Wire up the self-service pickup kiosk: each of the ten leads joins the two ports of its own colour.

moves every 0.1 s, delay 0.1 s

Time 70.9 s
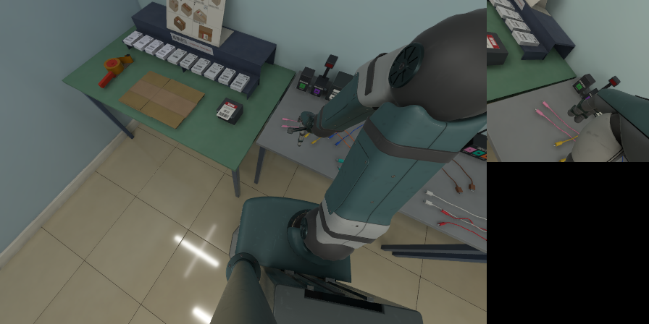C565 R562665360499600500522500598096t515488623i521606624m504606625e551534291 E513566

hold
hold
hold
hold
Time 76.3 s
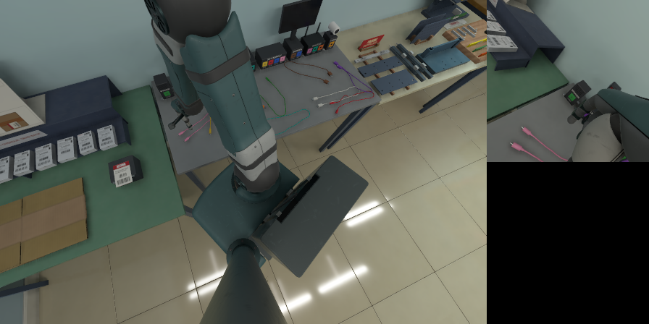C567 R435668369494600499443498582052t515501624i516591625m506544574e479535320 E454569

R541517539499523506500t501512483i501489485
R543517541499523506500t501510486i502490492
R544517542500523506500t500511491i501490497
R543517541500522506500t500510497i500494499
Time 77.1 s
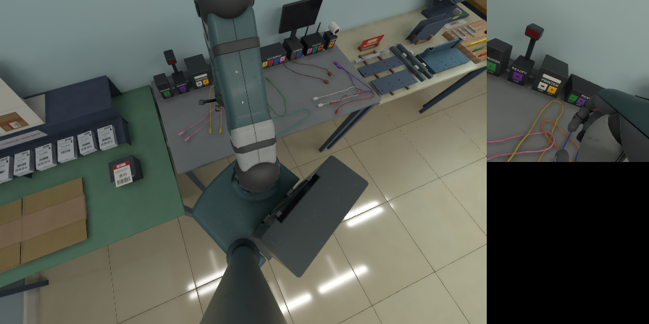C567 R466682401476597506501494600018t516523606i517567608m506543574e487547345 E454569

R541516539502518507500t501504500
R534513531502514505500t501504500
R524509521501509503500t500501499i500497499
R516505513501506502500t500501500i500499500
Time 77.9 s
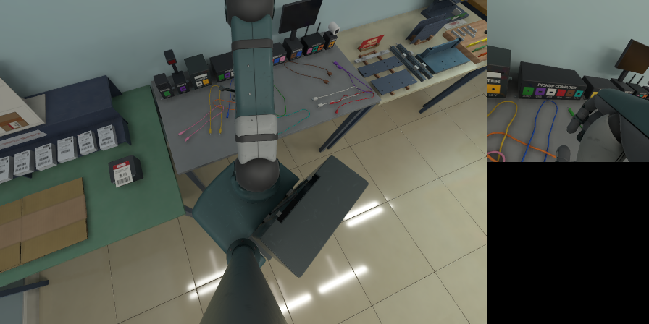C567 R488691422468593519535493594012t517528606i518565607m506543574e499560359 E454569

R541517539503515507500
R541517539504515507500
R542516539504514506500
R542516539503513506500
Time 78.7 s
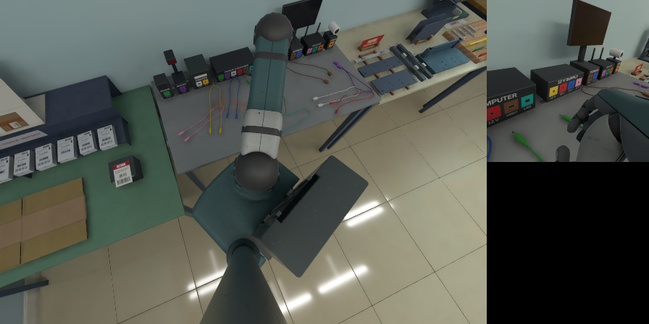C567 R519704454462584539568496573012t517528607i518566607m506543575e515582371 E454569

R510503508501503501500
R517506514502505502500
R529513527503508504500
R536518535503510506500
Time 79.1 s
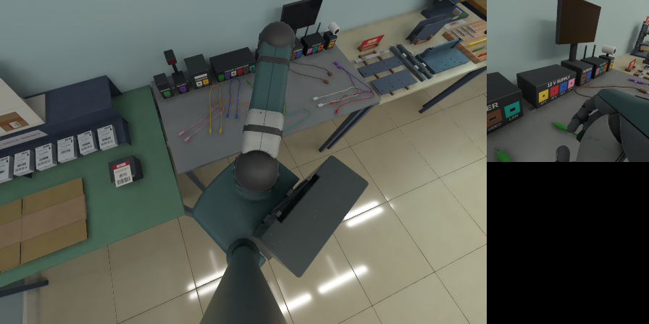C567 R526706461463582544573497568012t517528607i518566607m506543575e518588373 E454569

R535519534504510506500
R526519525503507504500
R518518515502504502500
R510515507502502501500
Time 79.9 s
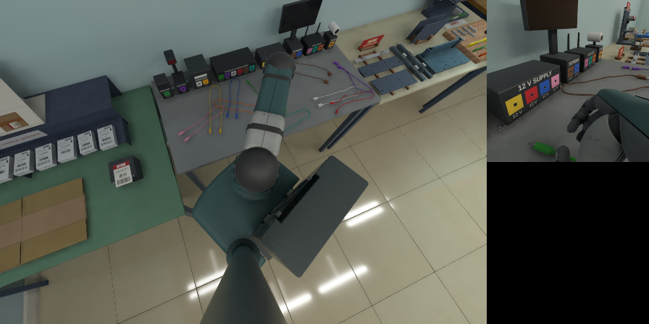C567 R539718474462576552581500558012t517528607i518566607m506543575e524611375 E454569

hold
R498502504
R494505508500499500500
R492507511500498500500
R491508512500498500500
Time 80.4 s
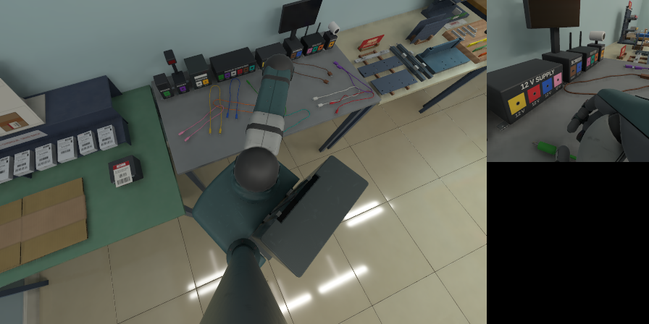C567 R537720476462577552581500559012t517528607i518566607m506543575e523613375 E454569

R492511511500498500500
R493512510
R496512506500499500500
R498511503
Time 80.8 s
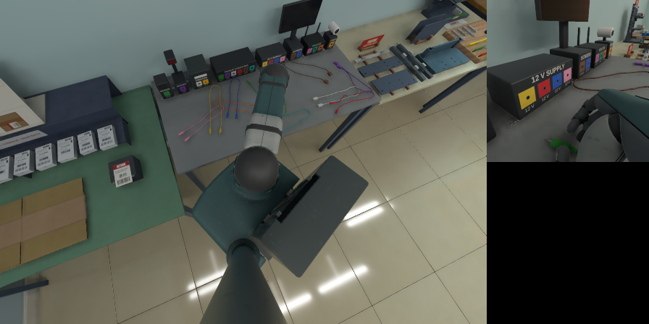C567 R534724480461577551579500561012t517528607i518566607m506543575e521621375 E454569

R500509500
R500507500
R500504500
hold
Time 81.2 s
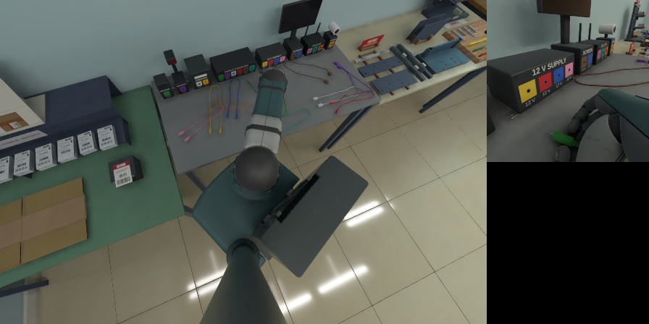C567 R534727481461577551579500561012t517528606i518566607m506543574e521626374 E454569

Rt500505500i500495500
hold
hold
Ri501495500
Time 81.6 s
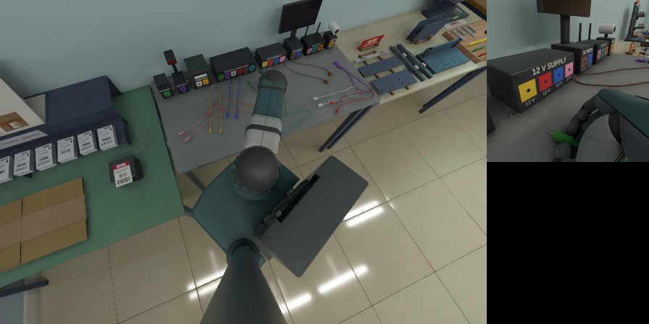C567 R534728481461577551579500561006t518531606i518562608m506543574e521626374 E454569

hold
Rt500502500i501495500
Rt499503500i500495500
R500501500i499500500
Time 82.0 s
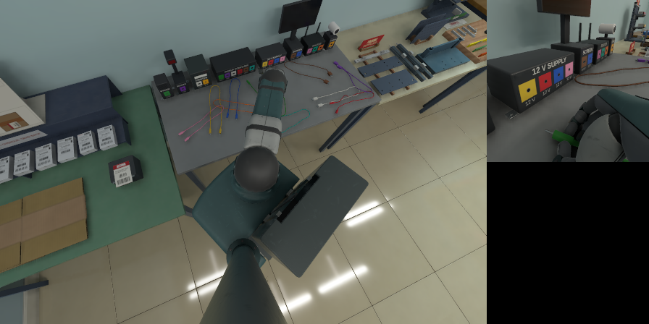C567 R534728481461577551579500561003t518533606i519558608m506543574e521627374 E454569

Rt500501499i500498499m500500499
Rt500506497i501494497m500500497
Rt501509495i502490495
Rt501510495i502490495m500500497
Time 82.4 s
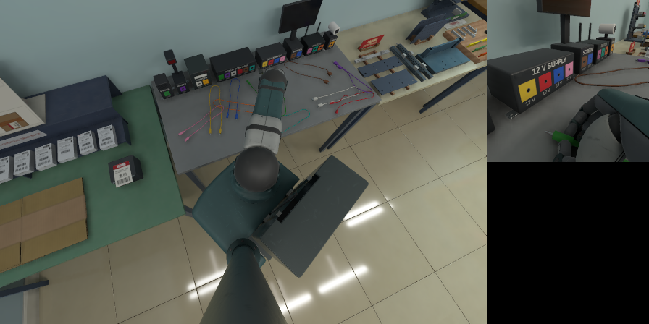C567 R534728481461577551579500561000t518535606i519556607m506543572e521627374 E454569

Rm500500497
Rm500500497
Rm500500497
Rm500500497
hold
R500500500t501511495i502489494m500500497
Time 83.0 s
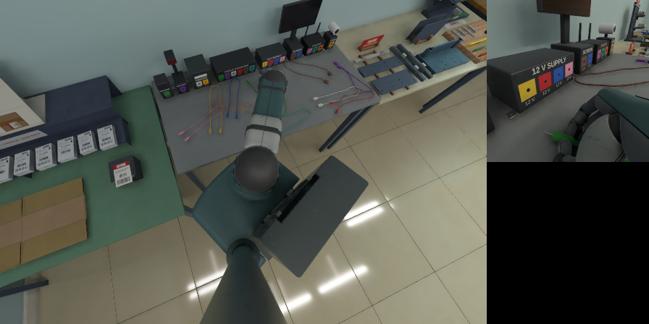C567 R534728481461577551579500561000t518535606i519556608m506544567e521627374 E454569

R500495500t501513494i502488493m500500497
R499487500t501513493i502487492
R496478499500500501500t501510495i502490494m500501498
R492472497499500502500t501506497i500493497
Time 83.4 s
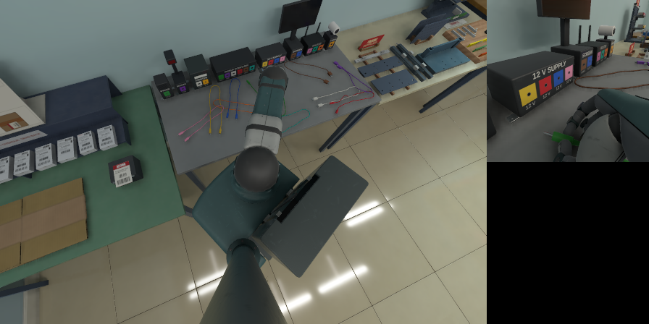C567 R534724481461577551579500561000t518535606i521556608m506544564e521624374 E454569

R482465494497501505500m500501499
R474462492496502508500
R478472493497502507500i500493496
R485484495498501504500t501508496i501492495
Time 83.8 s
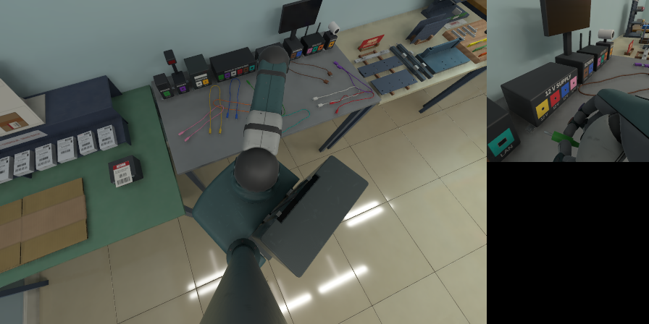C567 R526710478456575549580508559000t518535606i519555608m506545563e519607376 E454569

R488490496498501504500t501510495i502491494
R483486495498501505500t501506497i501494496
R471481490496502508500
R459477486494503511500
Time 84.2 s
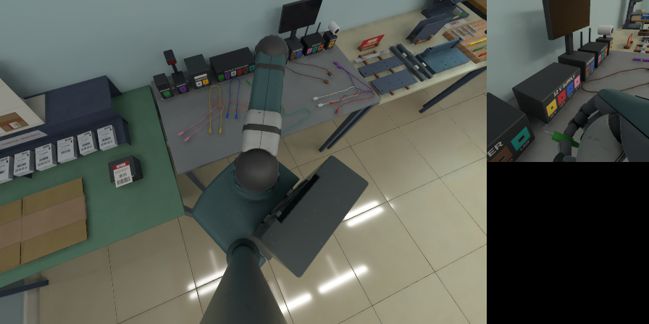C567 R520705476452573548581515557000t518535606i519555608m506545563e516599375 E454569

R454482485492504512500t501507496
R455489485492504511500t501508496i502492496
R470495490495503507500t501510495i502491494
R485498495497501504500t501511494i502489493
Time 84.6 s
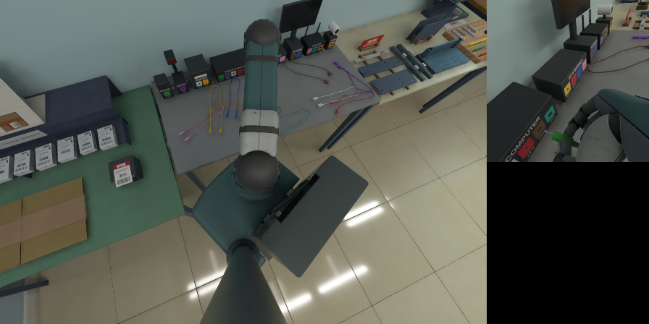C567 R503698470444570544580533550000t518535606i519555608m506545563e508587373 E454569

R483501495497502504500t501507497i501493496
R471504491495503507500t500506497
R459510486492504509500t501506497
R454515484491504509500i500494496
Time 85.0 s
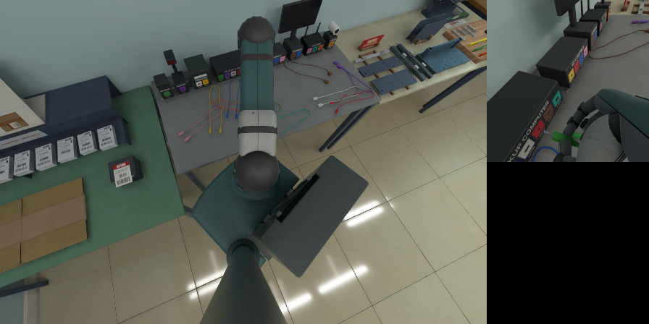C567 R493699467440568543579541545000t518535606i520555608m506545563e504586373 E454569

R460517486492504508500
R470516490494503505500
R483510494497502503500
R490507497498501502500
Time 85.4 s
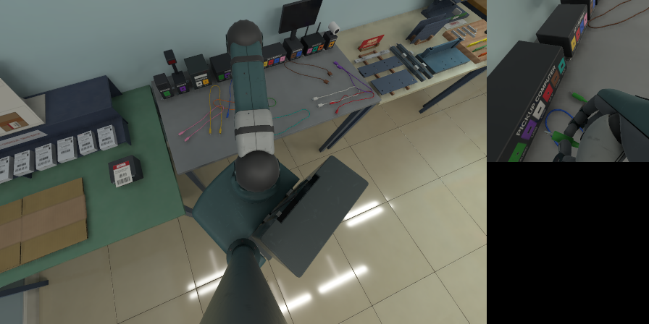C567 R479706462436566539577553537000t518535606i519555608m506545563e496588373 E454569

R482515497497502503500
R470526497495502504500
R470527503495502504500
R479522511
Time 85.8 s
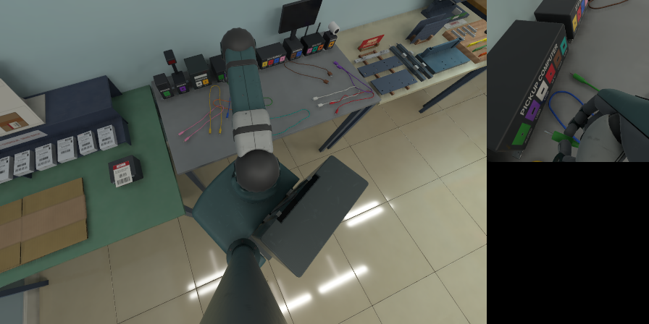C567 R470713460434565538575558532000t518535606i519555608m506545563e492593374 E454569

R489515514499500501500t501507497
R494511513i501494497
R496505508
hold
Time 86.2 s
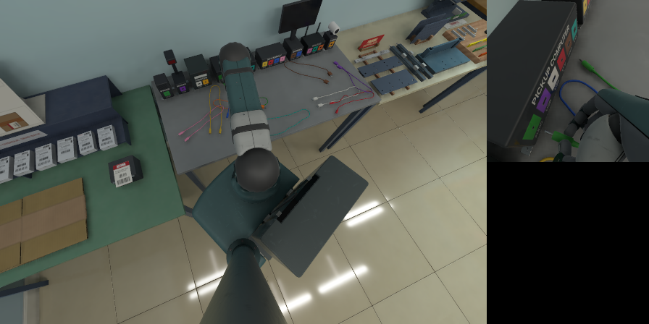C567 R466719466433565537575559530000t518535606i519555608m506545563e489604375 E454569

hold
hold
hold
hold
hold
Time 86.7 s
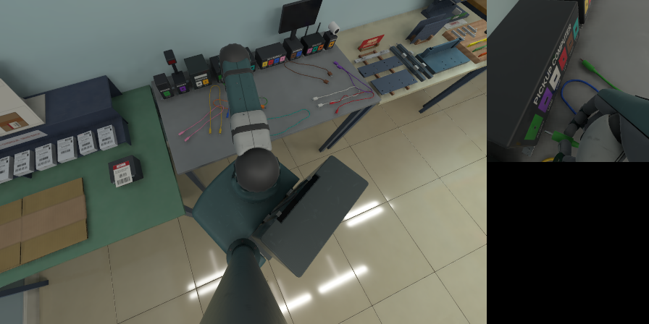C567 R465719466433565537575559530000t518535606i519555608m506545563e489605376 E454569

R500500502499500500500
R500500503499499499500
R499500504499498499500
R499500503498498499500
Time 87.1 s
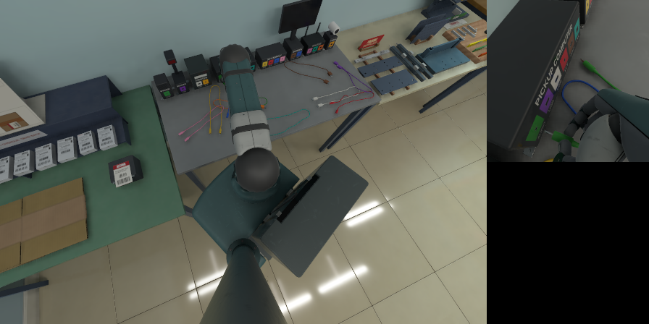C567 R465719467433565536575559530000t518535606i519555608m506545563e489606376 E454569

R499500504498499499500
R500500503498499499500
R500500503499498499500
R499500504499498499500
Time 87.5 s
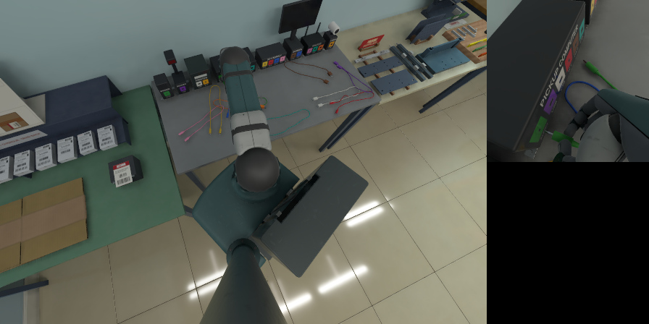C567 R465719468434567533575559530000t518535606i519555608m506545563e489608376 E454569

R499500504
R499499503
R499499502
R499500503
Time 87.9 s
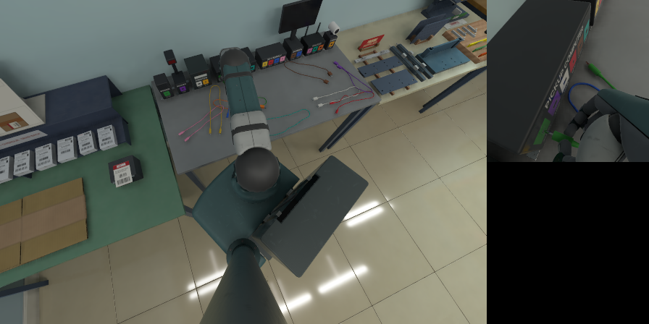C567 R465719469434568531575558531000t518535606i519555608m506545563e489609376 E454569

R499500502
R499499502
R499499502i502492496
R499502502t501509496i502491495
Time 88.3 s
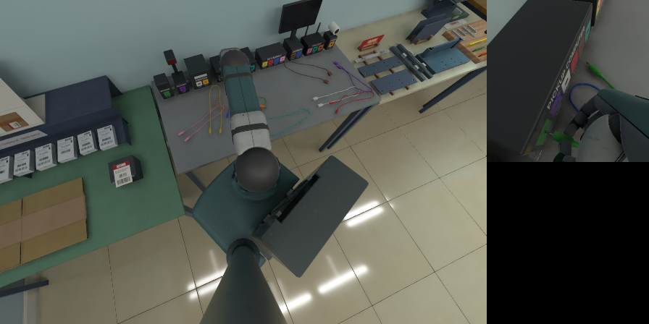C567 R464719470434568531575559531000t518535606i519555608m506545563e489610376 E454569

R499501502t501510495i502490494
R499499503t502511494i502488493
R498498504t502513493i501487492
R498499504i502487491
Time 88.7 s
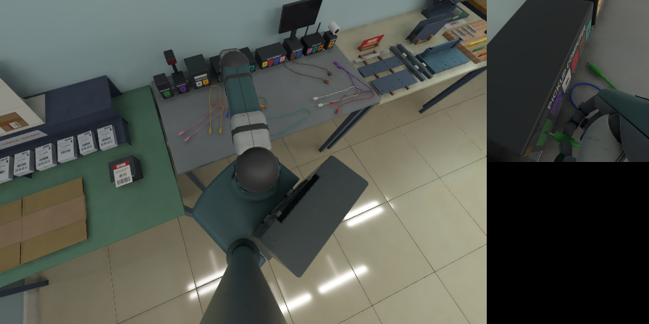C567 R464720470434568531575559531000t517535606i519555608m506545563e489611376 E454569

R499499504t503513493
hold
hold
hold
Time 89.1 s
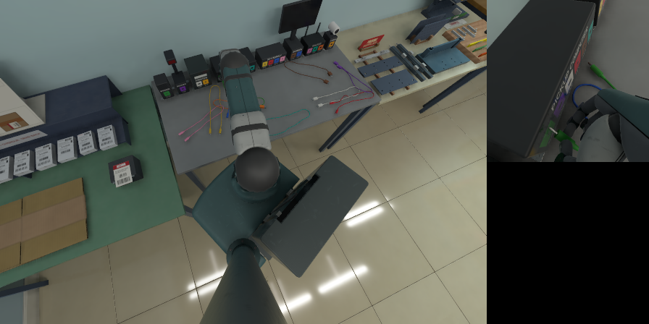C567 R464719471434568531575559531000t517536606i520555608m506545563e489612376 E454569

hold
hold
hold
hold
R500500498
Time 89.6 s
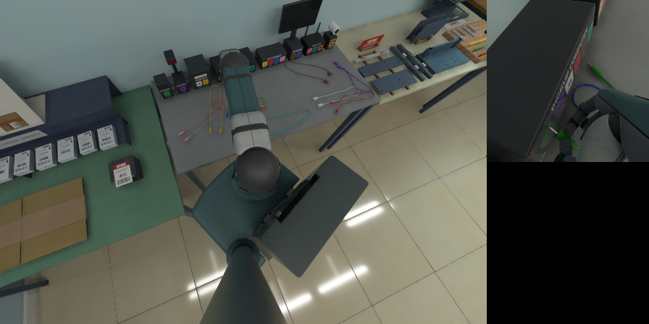C567 R464719471434568531575559531000t517536606i520555608m506545563e489612376 E454569

R502500494
R503500492t503511495i501489493
R503499492t502507497i500492495
R502500495t501505498i500494496
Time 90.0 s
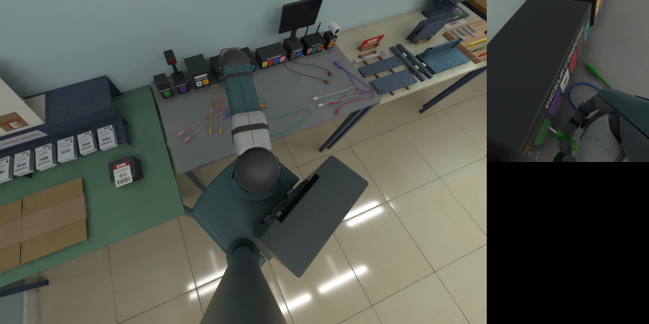C567 R465719469434568531575558531000t518535606i520555608m506545563e489610376 E454569

hold
hold
hold
R501496496
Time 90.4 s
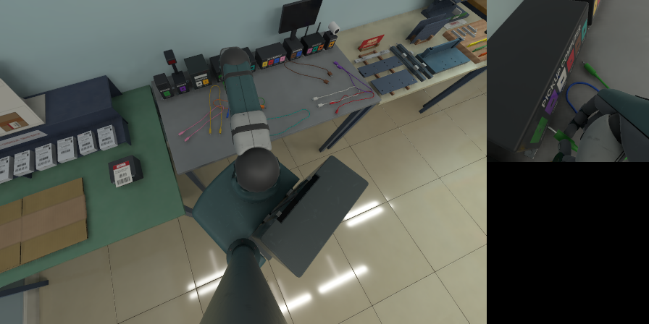C567 R465719468434568531575558531000t518535606i519555608m506545563e489608376 E454569

R503493492
R505489488
R506487486499500500500
R506486487t501507497i501493496
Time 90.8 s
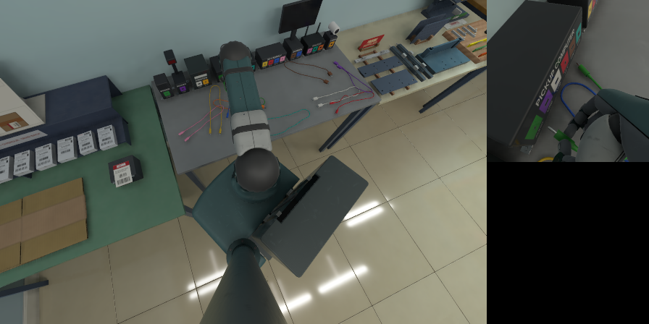C567 R466716465434568531575558531000t518535606i519555608m506545563e489603375 E454569

R505487490499499499500
R503492494t501506497i501494496
R502495497
R502494497499499499500
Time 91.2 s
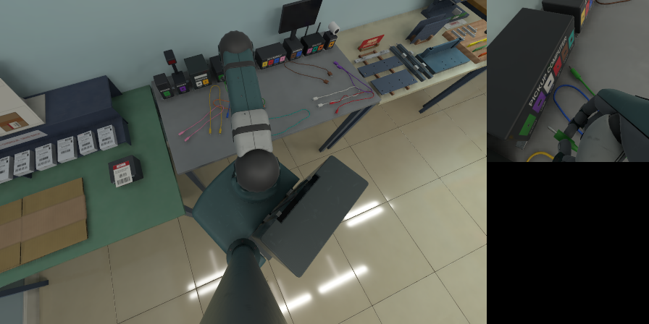C567 R468712461435569530575558531000t518535606i519555608m506545563e490595374 E454569

R504489495499498499500
R505486493499497498500
R505487493499497498500
R503491496
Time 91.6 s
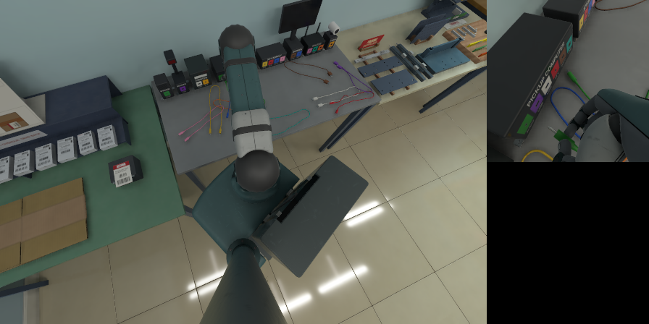C567 R470708459435571528576557533000t518535606i519555608m506545563e491591374 E454569

R501495498
R502493496499499499500
R505487493498497498500
R506484492498497498500
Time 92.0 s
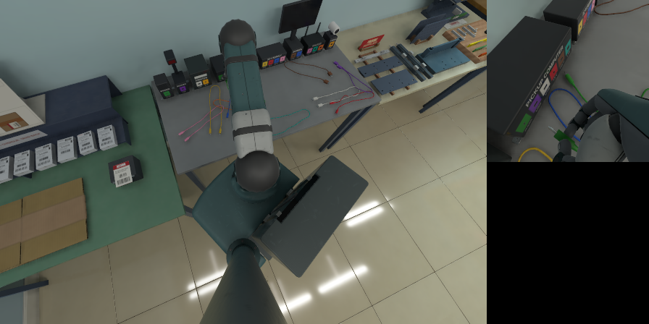C567 R471705457436572525576556533000t518535606i519555608m506545563e492587372 E454569

R505485493499497498500
R504488494499498499500
R503491495499498499500
R502495497
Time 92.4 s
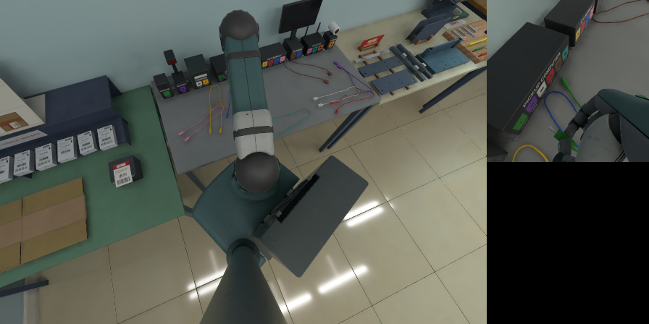C567 R473699454436574522576555535000t518535606i519555608m506545563e493581370 E454569

hold
hold
B501500500
B510500500
B524500500
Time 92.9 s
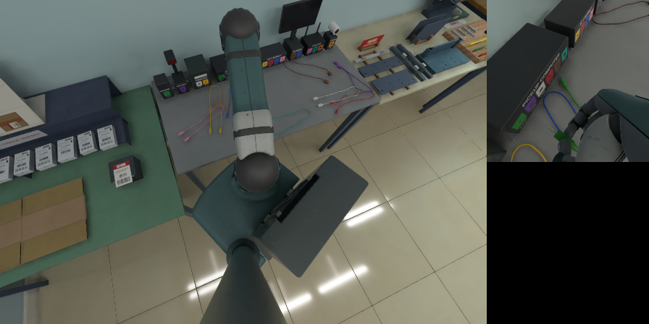C567 R474698454437574521576555536000t518535606i519555608m506545563e493579370 E454569

B535500502
B537500505
B527500505
hold
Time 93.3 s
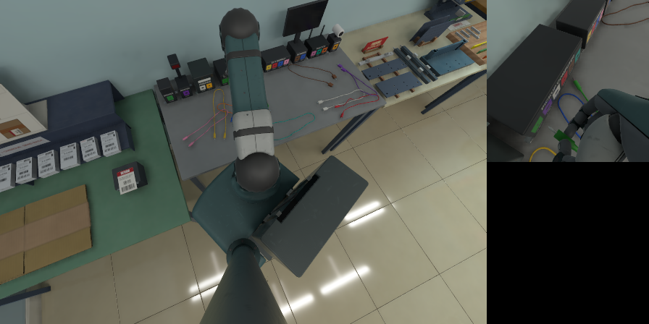C567 R474699453437575521576555535000t518535606i519555608m506545563e494579369 E454569

hold
hold
R500499500
hold
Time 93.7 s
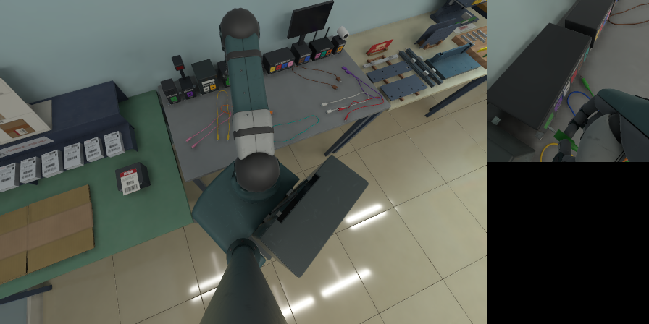C567 R473698454436574521576555536000t518535606i519555608m506545563e493579371 E454569

Rt500505498
hold
hold
hold
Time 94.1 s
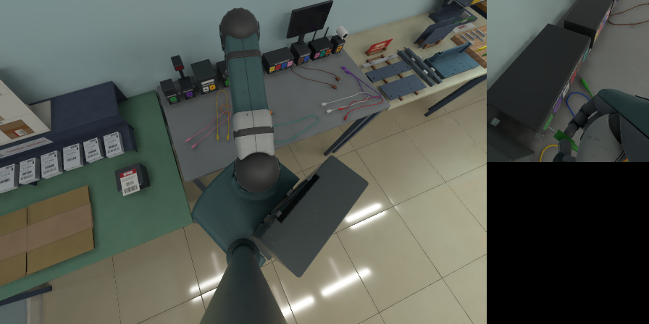C567 R473698454437574521576555536000t518535606i519555608m506545563e493579370 E454569

hold
R502503497500499500500
R504506494499499499500
R506510491499498499500
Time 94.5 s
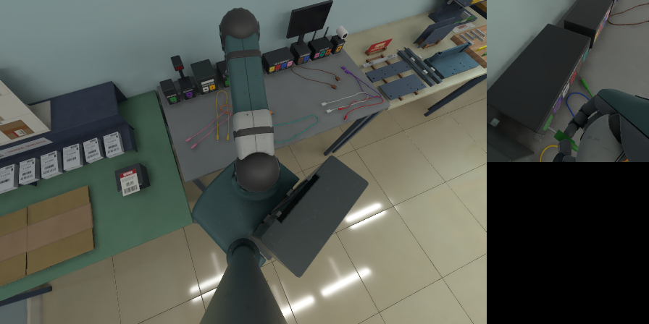C567 R474698453437574521576555536000t518535606i519555608m506545563e493579370 E454569

R508512489498497498500
R509515487498497498500
R509515486498497498500
R506510490
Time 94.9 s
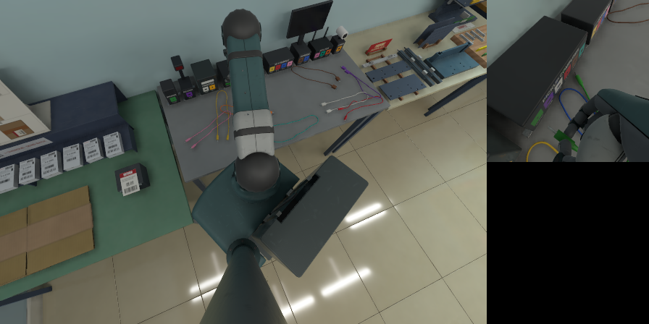C567 R477703449438576517576554537000t518535606i519555608m506545563e494580371 E454569

R503505495499499499500
R504506494499498499500
R507511491498497498500
R508513489
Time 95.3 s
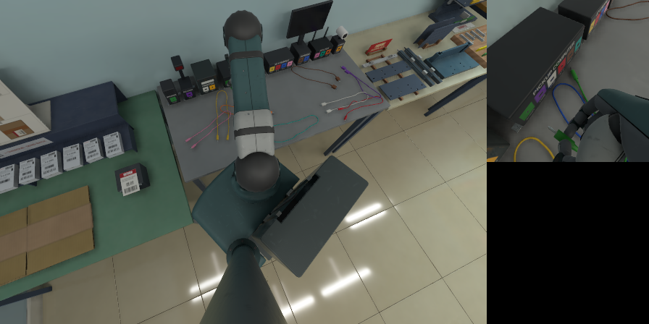C567 R478706446438577515576553538000t518535606i519555608m506545563e495581371 E454569

R508512489499498499500
R505507493499498499500
R502504497
R502506499499499499500
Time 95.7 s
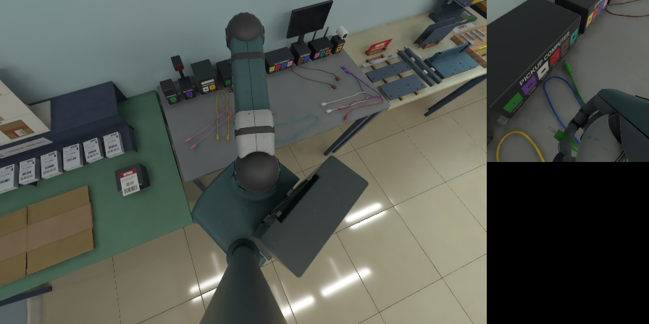C567 R482711441440579511575552540000t518535606i519555608m506545563e497583372 E454569

R502511500499498499500
R499513506
R496513513500499500500
R494513515500499500500
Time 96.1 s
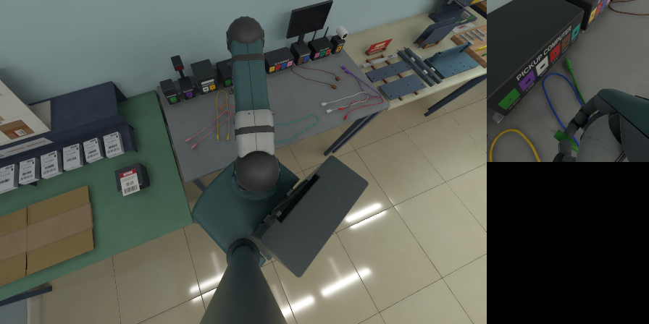C567 R482715442440580508575552541000t518535606i519555608m506545563e497586373 E454569

R495510514
R497505509
hold
hold
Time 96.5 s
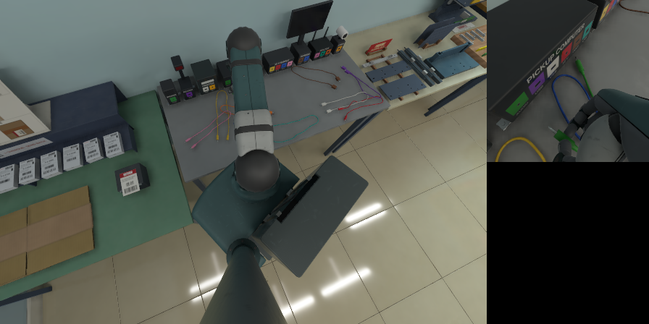C567 R480719447440580507575552541000t518535606i519555608m506545563e496593375 E454569

hold
R495501511500499500500
R491501522
R489502525
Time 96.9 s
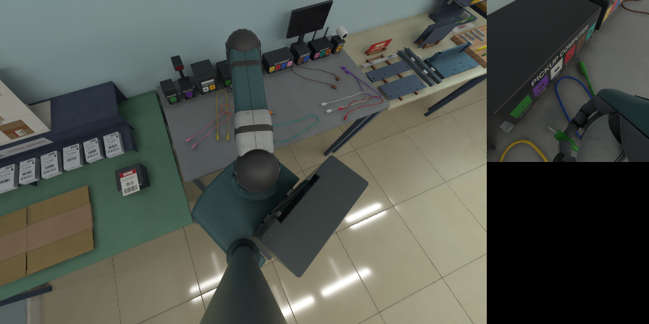C567 R478719450440580507574552542000t518535606i519555608m506545563e495594375 E454569

R491501521i501493496
R495500512t500507497i502492495
Rt500506498i501493496
Rt500505498
